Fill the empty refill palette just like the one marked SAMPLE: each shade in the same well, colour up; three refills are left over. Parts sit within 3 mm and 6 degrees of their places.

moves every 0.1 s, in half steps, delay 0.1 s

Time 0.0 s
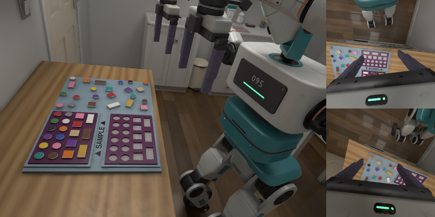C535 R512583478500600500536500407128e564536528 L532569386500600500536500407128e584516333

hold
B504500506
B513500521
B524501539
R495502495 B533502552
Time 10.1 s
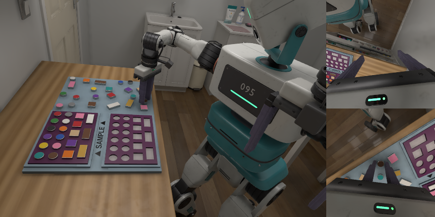C535 R501636449500600500444500417034e527582518 L568578314500600500555500417128e632532283

hold
hold
hold
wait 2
R500482496500500500490
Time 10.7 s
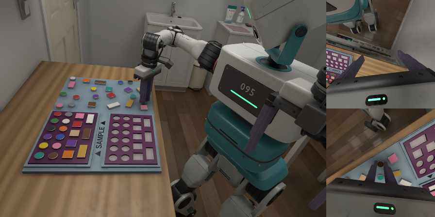C535 R501636449500600500445500417025e528582518 L568578314500600500555500417128e632532283

R499466488
R496464464
R491470438
R488480416500502498500
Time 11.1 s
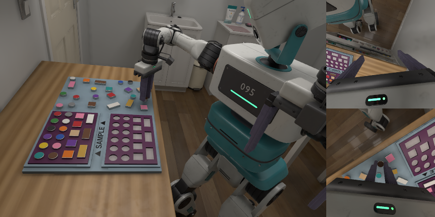C535 R500631445500600500445500417024e522579515 L568578314500600500555500417128e632532283

R489490404498504500500
R489496400498504500500e420442418
R489496398
R487496397498502500500
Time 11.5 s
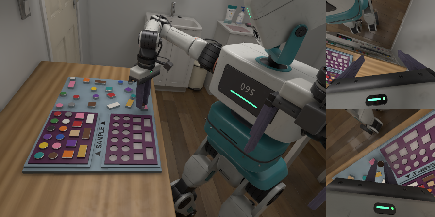C535 R498628426500600501443501418024e503567500 L568578314500600500555500417128e632531283

R487500397498504500500
R487500398
R487502398496502502500e465476404
R485504399496502502500e473478403
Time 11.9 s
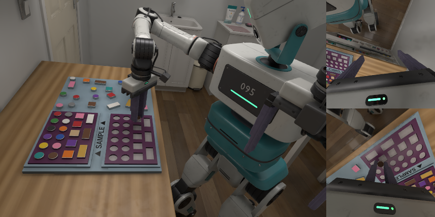C535 R495627404501600501441502419024e490558478 L568578314500600500555500417128e632531283

R485504399498504500500e479484403
R485504399e485490403
R487506400498502502500
R488510414498502502500
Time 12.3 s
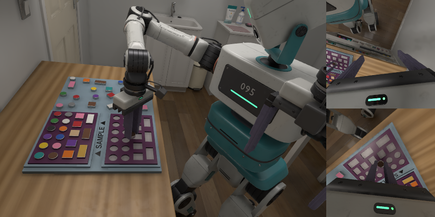C535 R492628381501600501439501420024e486554455 L568578314500600500555500417128e632531283

R489514432
R492516458496502500500
R495518482
R498514494
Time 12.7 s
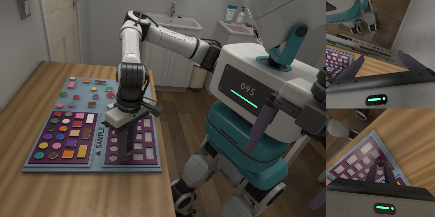C535 R491631367500600501438501421024e485555441 L568578314500600500555500417128e632531283

hold
R500504500
hold
hold
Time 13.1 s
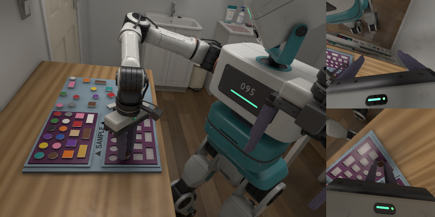C535 R490633366500600500438500421024e485556440 L568578314500600500555500417128e633531283

hold
R500506500
R500514498502502500500
hold
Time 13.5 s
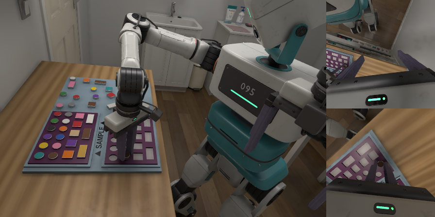C535 R490634366500600500438500422024e485557440 L568578314500600500555500417128e633531283

R500504500
hold
hold
R500500500500500500510
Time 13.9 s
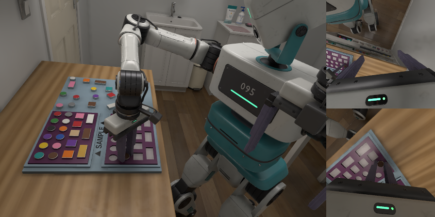C535 R490635366500600500437501422024e485557440 L568578314500600500555500417128e633531283

R500500500500500500506
hold
hold
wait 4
R500482500
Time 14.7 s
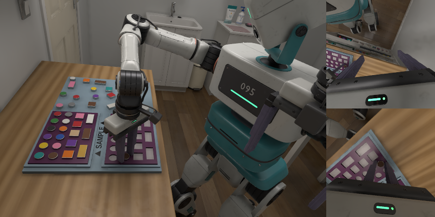C535 R490635366500600500437500422030e485557440 L568578314500600500555500417128e633531283

R500468504500500500504
R498468532
R497480566500502500500
R494486592e504490590
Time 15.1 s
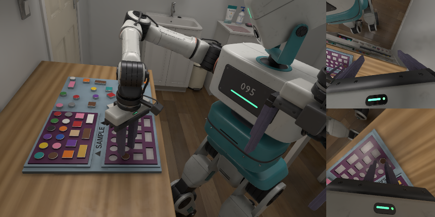C535 R490629370500600500437500422030e485555443 L568578314500600500555500417128e633531283

R495492604500502500500
R497494610500504500500
R495496612
R495498612502502500500
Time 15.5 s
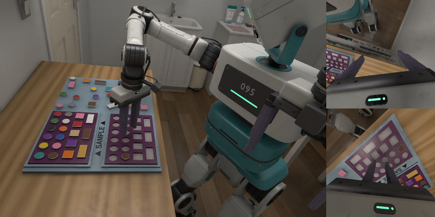C535 R489628390500600499436499423034e487555466 L568578314500600500555500417128e633532283

R495500610
R495500610502504500500
R493500612
R493502612504502498500
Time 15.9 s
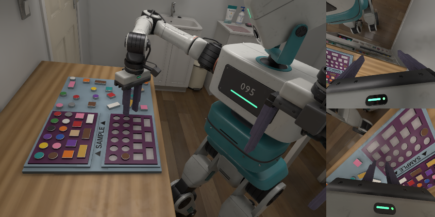C535 R488627417499600499434499425034e496562490 L568578314500600500555500417128e633532283

R495504612504502498500
R495504612502504500500
R495506610
R494510594502502500500
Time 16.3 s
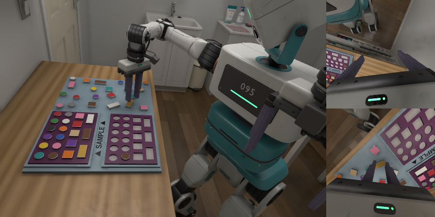C535 R487628441500600499432499426034e512573509 L568578314500600500555500417128e633532283

R496514574504502500500e556538531
R496512550504502500500
R497508526
R499506512
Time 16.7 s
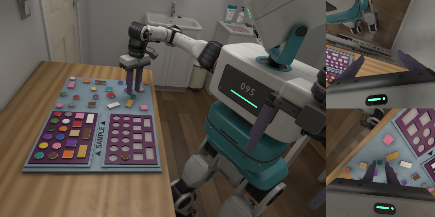C535 R487630455500600500431500427034e525581517 L568578314500600500555500417128e633532283

hold
hold
hold
R500514500500502500500
R500528500
